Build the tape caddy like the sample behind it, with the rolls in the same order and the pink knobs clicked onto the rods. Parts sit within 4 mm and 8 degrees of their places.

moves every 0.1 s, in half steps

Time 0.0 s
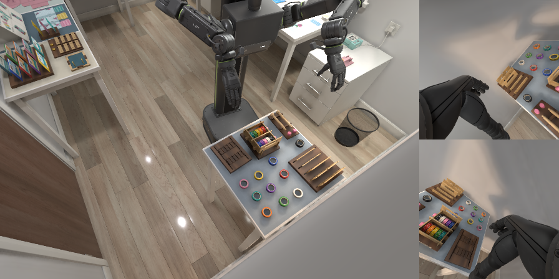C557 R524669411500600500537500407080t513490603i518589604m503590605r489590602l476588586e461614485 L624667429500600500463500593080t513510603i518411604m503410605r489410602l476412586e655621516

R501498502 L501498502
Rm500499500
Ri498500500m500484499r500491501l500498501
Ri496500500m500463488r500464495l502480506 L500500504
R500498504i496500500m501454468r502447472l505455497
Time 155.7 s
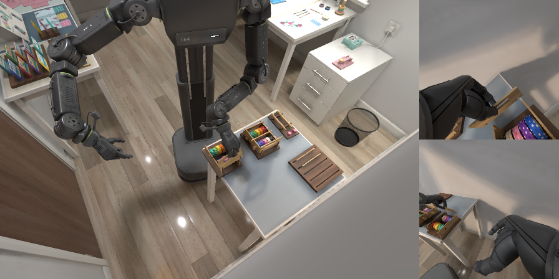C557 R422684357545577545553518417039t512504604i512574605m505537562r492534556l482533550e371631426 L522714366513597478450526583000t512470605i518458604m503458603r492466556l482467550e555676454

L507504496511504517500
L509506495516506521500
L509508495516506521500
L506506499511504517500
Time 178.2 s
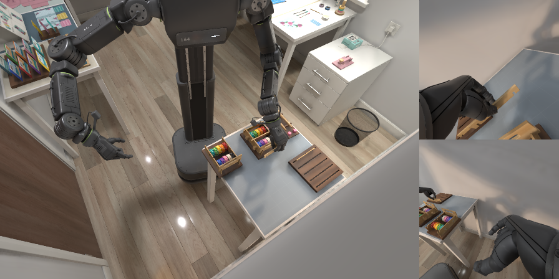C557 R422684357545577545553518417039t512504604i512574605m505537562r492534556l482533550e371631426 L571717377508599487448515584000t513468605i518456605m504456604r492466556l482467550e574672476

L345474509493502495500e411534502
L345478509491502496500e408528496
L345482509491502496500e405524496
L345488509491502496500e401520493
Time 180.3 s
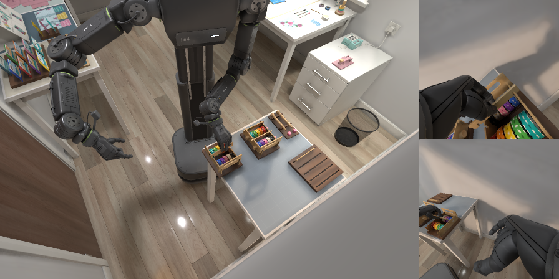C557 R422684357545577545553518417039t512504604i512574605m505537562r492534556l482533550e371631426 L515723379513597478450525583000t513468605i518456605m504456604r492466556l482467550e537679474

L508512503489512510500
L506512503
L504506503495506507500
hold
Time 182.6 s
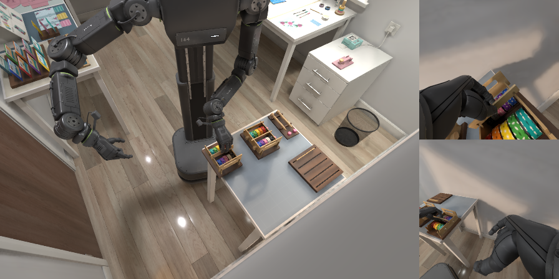C557 R422684357545577545553518417039t512504604i512574605m505537562r492534556l482533550e371631426 L516726379507596473454527584000t513468605i518456605m504456604r492466556l482467550e545679473

hold
L502502504
L502502504
L502504504
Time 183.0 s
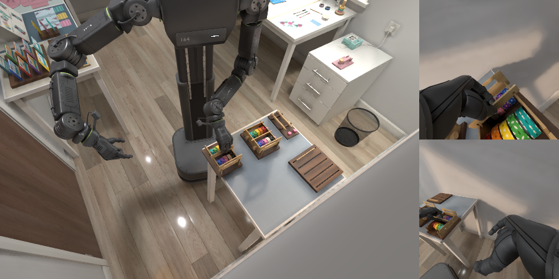C557 R422684357545577545553518417039t512504604i512574605m505537562r492534556l482533550e371631426 L516727379507596473454527584000t513468605i518456605m504456604r492466556l482467550e545679473

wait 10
L503498501
hold
hold
L501502502498500492500
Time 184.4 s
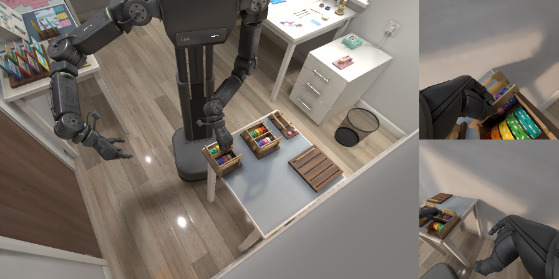C557 R422684357545577545553518417039t512504604i512574605m505537562r492534556l482533550e371631426 L516727379507596473454527584000t513468605i518456605m504456604r492466556l482467550e545679473

L499504503495500487500
L499506503495500487500
L499506503496500493500
L501506502
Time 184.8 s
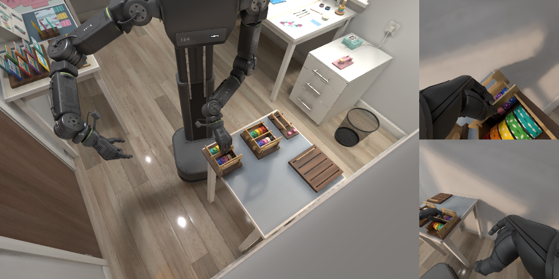C557 R422684357545577545553518417039t512504604i512574605m505537562r492534556l482533550e371631426 L516728379513595471456531584000t513468605i518456605m504456604r492466556l482467550e543679473

L501504502
L501502502
L500502504
L498502505
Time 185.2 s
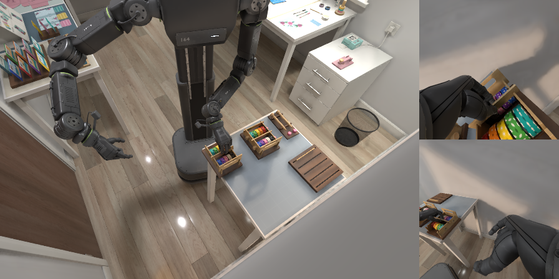C557 R422684357545577545553518417039t512504604i512574605m505537562r492534556l482533550e371631426 L516729379513595471456532584000t513468605i518456605m504456604r492466556l482467550e543679472

L497500508501500502500
L500500504514500509500
L504500498526500516500
L506502495533500521500t498497499i500501499m499500500
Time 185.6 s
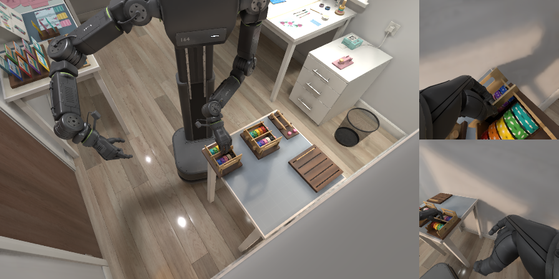C557 R422684357545577545553518417039t512504604i512574605m505537562r492534556l482533550e371631426 L515729379509597477454525585000t513468605i518456605m504456604r492466556l482467550e543679472

L506504495533500521500t499495498i500500499m499500499
L504502495524500515500t499492497
L504498498514500509500t500490497i500503499m500502498
Lt500488496i500506498m500504498
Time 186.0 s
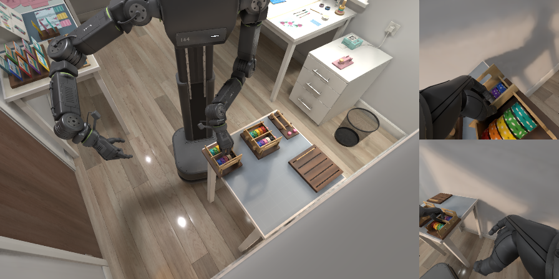C557 R422684357545577545553518417039t512504604i512574605m505537562r492534556l482533550e371631426 L516730379500600492453507588000t512467604i518454605m503454604r492466556l482467550e543679469

Lt500487495m501506497
hold
hold
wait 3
L501504502502500499500
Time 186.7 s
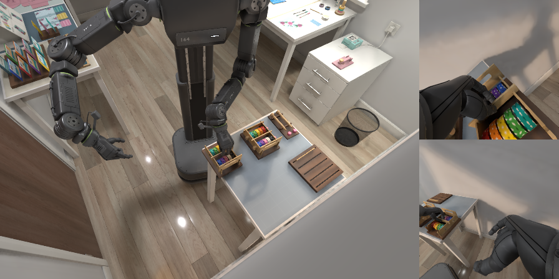C557 R422684357545577545553518417039t512504604i512574605m505537562r492534556l482533550e371631426 L516729379500600493453506588000t512466604i518454605m504454604r492466556l482467550e543679469

L501508502
L501510502
L501508502
hold
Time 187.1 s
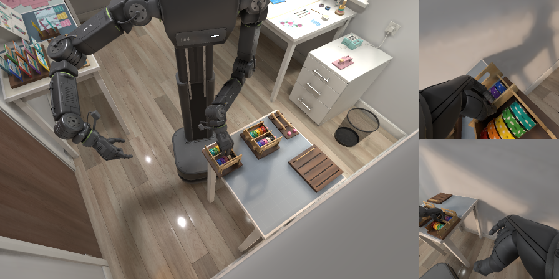C557 R422684357545577545553518417039t512504604i512574605m505537562r492534556l482533550e371631426 L516731379500600494453505588000t512466604i518454605m504454604r492466556l482467550e542679468

L501502502
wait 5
Lt499499500i499501500m500501500
Lt500499500i500501500m500501500
Lt500501500i500499500m500499500
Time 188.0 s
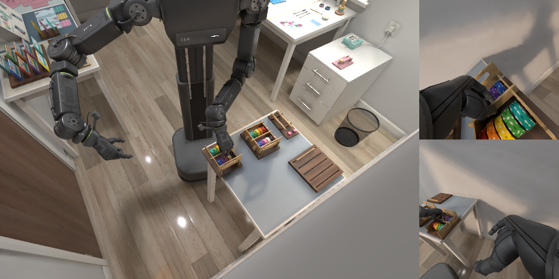C557 R422684357545577545553518417039t512504604i512574605m505537562r492534556l482533550e371631426 L516731379500600494453505588001t512468605i518453605m504454604r492466556l482467550e542679468

L502496504t500501500i500498500m500498500
L504480503t500502500i500497500m500497500
L508458503t500502500i500497500m500497500
L536438504502500499500t500507500i501495500m500494500e529498503
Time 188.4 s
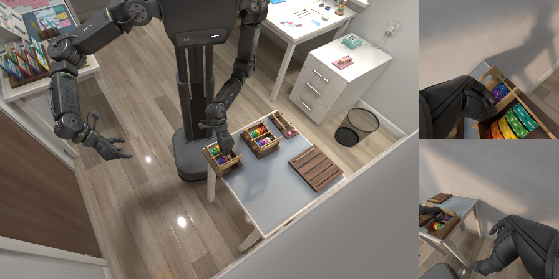C557 R422684357545577545553518417039t512504604i512574605m505537562r492534556l482533550e371631426 L516727379500600494453505588007t512470605i518450605m504450604r492466556l482467550e543679468

L568430505503498501500m501495501
L607438505i501497500
L632450506503496501500i501498500
L648466506502496499500m501499500
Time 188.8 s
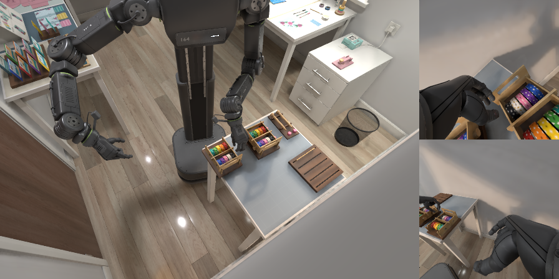C557 R422684357545577545553518417039t512504604i512574605m505537562r492534556l482533550e371631426 L534717379500600496451504587017t512475605i520446605m505446605r492466556l482467550e553678471

L652476506502496499500e593480519
L654486505502496499500e595474518
L654492505502496499500e592468517
L655498507502496499500e585464516
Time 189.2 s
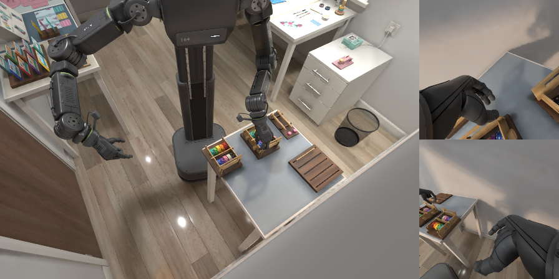C557 R422684357545577545553518417039t512504604i512574605m505537562r492534556l482533550e371631426 L560715380500600497450503586017t512475605i520445605m505445605r492466556l482467550e568674474

L655504507502496499500e581462516
L655510507502496499500e574460513
L655514507500496500500e570460509
L654520505500494500500e562460502
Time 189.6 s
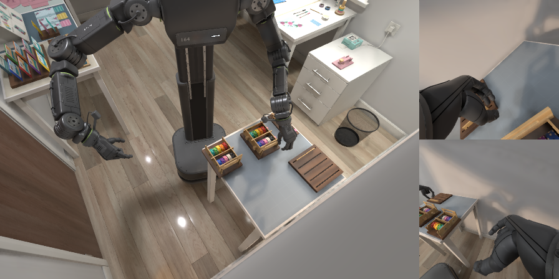C557 R422684357545577545553518417039t512504604i512574605m505537562r492534556l482533550e371631426 L586717381500600498448502585017t512475605i520445605m505445605r492466556l482467550e582668477

L652526506
L649538505502496499500
L641548507502496499500
L616560507
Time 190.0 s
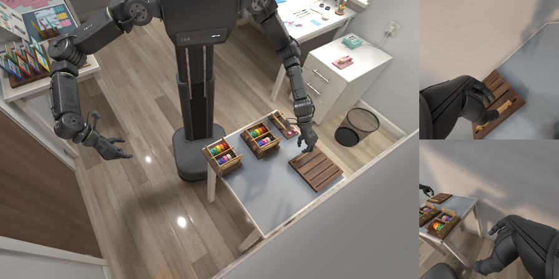C557 R422684357545577545553518417039t512504604i512574605m505537562r492534556l482533550e371631426 L610724381499600499446501584017t512475605i520445605m505445605r492466556l482467550e590662475

L587564506
L549558504
L522546502
L504528503
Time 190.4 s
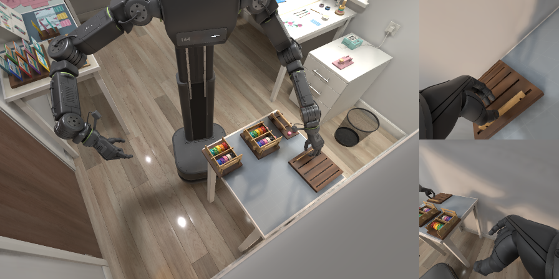C557 R422684357545577545553518417039t512504604i512574605m505537562r492534556l482533550e371631426 L619734381500600499445501584017t512476605i520445605m505445605r492466556l482467550e591661470

hold
hold
hold
hold
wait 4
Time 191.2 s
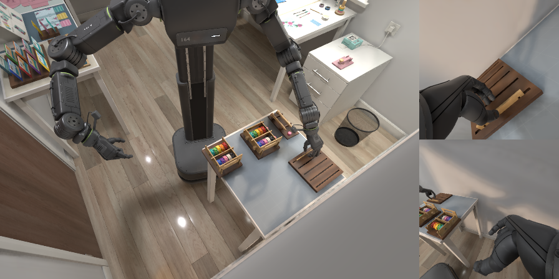C557 R422684357545577545553518417039t512504604i512574605m505537562r492534556l482533550e371631426 L619735381500600499445501584017t512476605i520445605m505445605r492466556l482467550e590662469

L499512503
L500524504503500501500
L498528505
L497524506
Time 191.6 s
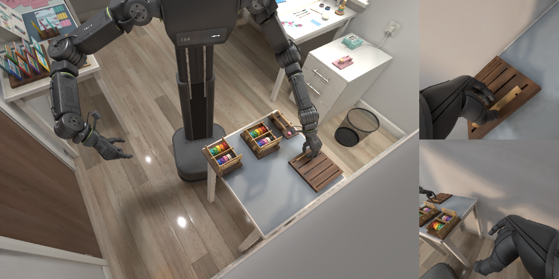C557 R422684357545577545553518417039t512504604i512574605m505537562r492534556l482533550e371631426 L619738382500600500445500584017t512476605i520445605m505445605r492466556l482467550e589663468

L497514506
hold
hold
hold
hold
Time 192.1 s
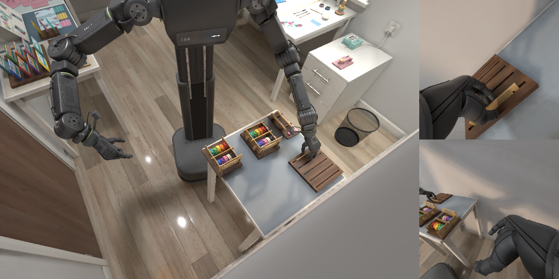C557 R422684357545577545553518417039t512504604i512574605m505537562r492534556l482533550e371631426 L618740382500600500445500584017t512476605i520445605m505445605r492466556l482467550e588663468

Lt501491499i498504500m498504500
hold
Lt501492499i499504500m498505500
Li500504500m500505499
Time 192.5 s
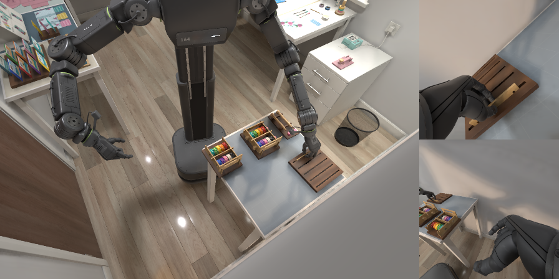C557 R422684357545577545553518417039t512504604i512574605m505537562r492534556l482533550e371631426 L618740382500600500445500584004t513467604i518450605m503450605r492466556l482467550e588663467

Lt500498500i500504500m500506499
Lt500496500i499505499m500505499
Lt500494500i499505499m500506499
Lt500493499i499505499m501507498
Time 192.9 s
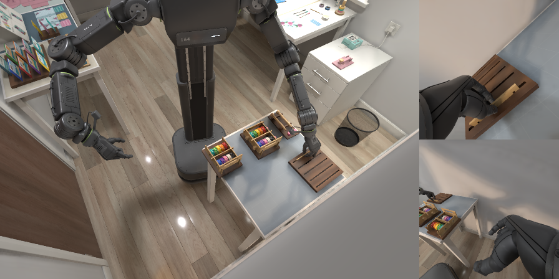C557 R422684357545577545553518417039t512504604i512574605m505537562r492534556l482533550e371631426 L618739382500600500445500584001t513467605i517454605m503454605r492466556l482467550e588663468

Lt500491498i500507498m501508497
Lt499493497i500509497m501508496
Lt498495498i500507497m500507496
Lt497498498m500506497
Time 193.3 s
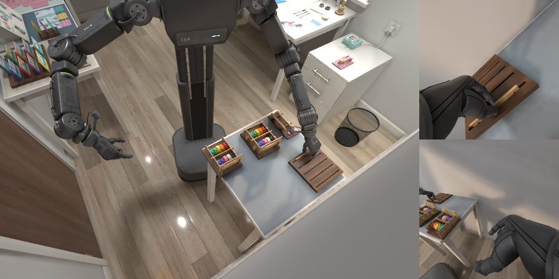C557 R422684357545577545553518417039t512504604i512574605m505537562r492534556l482533550e371631426 L618740382500600500445500584000t512470606i518457605m504457604r492466556l482467550e588663467

hold
hold
L496476502
L488452504t500492498i499498500m500498499
